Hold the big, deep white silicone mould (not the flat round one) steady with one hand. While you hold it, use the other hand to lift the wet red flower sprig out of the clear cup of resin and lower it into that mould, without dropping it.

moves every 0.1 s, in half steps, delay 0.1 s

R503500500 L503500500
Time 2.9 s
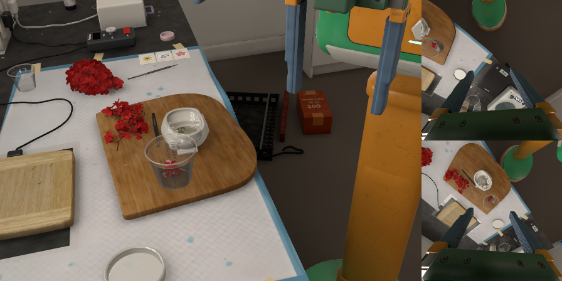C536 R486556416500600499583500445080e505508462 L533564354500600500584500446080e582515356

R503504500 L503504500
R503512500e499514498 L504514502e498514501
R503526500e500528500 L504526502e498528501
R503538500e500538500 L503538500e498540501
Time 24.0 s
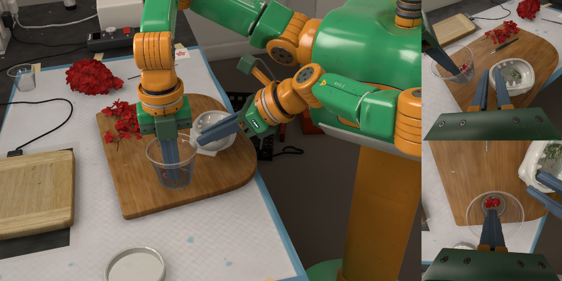C536 R479628401500600500599500516000e487560451 L492623421423557528535500594013e563578362

R503438500 L503500500
R503446500
R503456500
R503474500
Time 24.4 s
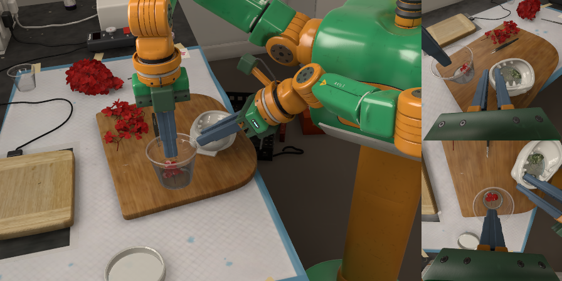C536 R479615401500600500599500516000e489556451 L492623421423557528535500594013e563578362

hold
hold
hold
R503516500498498501510
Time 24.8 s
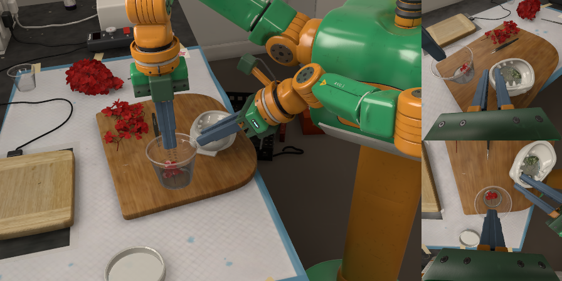C536 R479612401500600500599500516000e490555451 L492623421423557528535500594013e563578362

R503534500498496501500
R503544500
R503546500
R503544500
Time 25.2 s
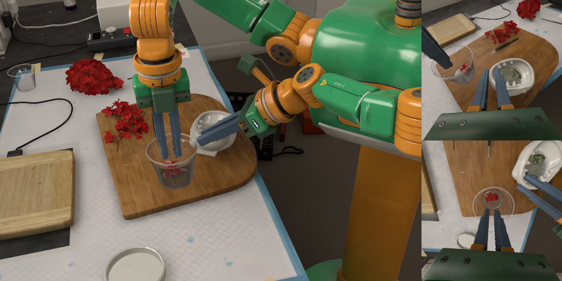C536 R480620401500600500598500518010e488558451 L492623421423557528535500594012e563578362

R503542500
R503536500
R503530500
R503524500
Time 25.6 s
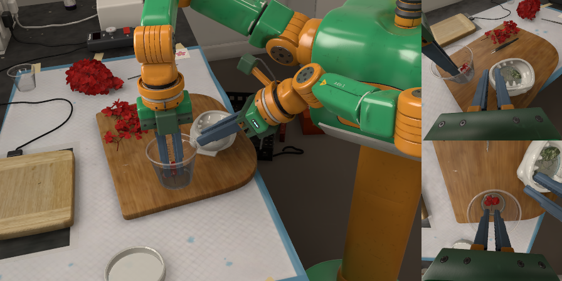C536 R480628401500600500598500518010e487561451 L492623421423557528535500594013e563578362

R500516500
R503512500
R503510500
hold
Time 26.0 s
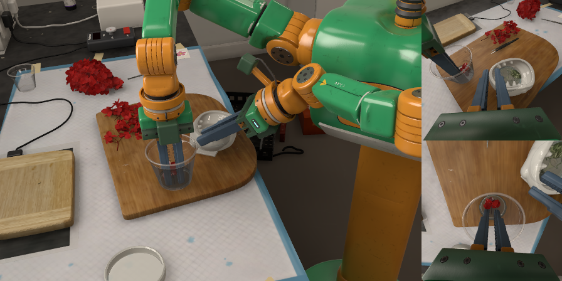C536 R480632401500600500598500518010e486561451 L492623421423557528535500594012e563578362

R500502500
hold
hold
R503502500500500500497
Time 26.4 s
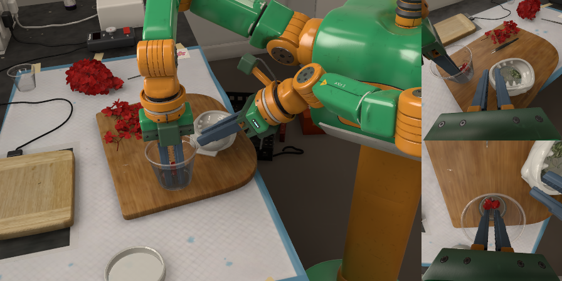C536 R480632401500600500598500518010e486562451 L492623421423557528535500594012e563578362

hold
hold
R501502502502500499497 L501500502500500500509
hold
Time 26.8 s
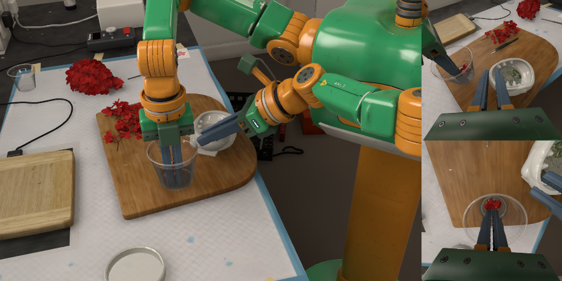C536 R480632401500600500598500518004e486562451 L492623421423557528535500594012e563578362

hold
hold
hold
R503500500
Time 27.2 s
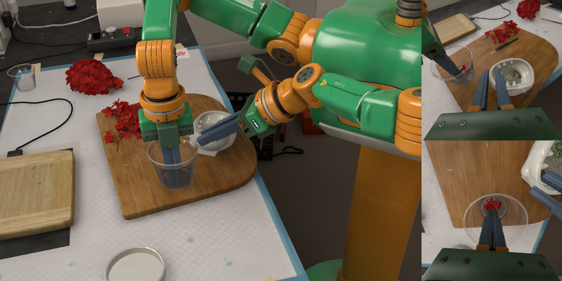C536 R480632401500600500598500518000e486561450 L492623421423557528535500594012e563578362

R503496500
R501492502
R501488502 L502500499
R503486500
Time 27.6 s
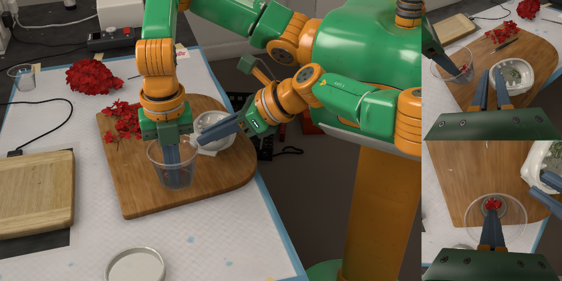C536 R479631401500600500598500518000e486561451 L492623421423557528535500594012e563578362

R503484500
R502490499
L503500500
hold
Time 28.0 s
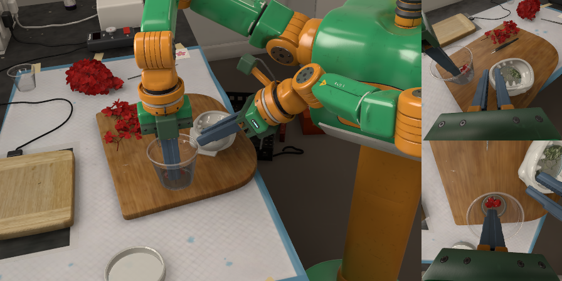C536 R479629401500600500598500518000e487560451 L492623421423557529535500594012e563578361

hold
R504500502498500501510
R506502501498500501508
R504506499
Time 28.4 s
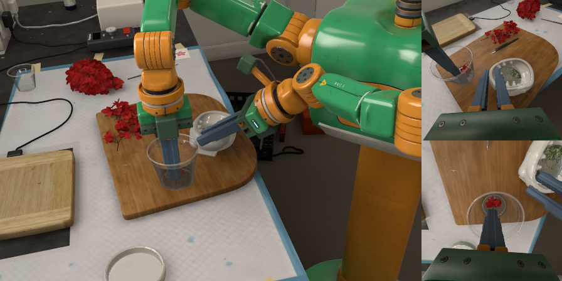C536 R480629401500600500598500518006e487560451 L492623421423557529535500594012e563578362

R503510500
R503512500
R503510500
R503508500
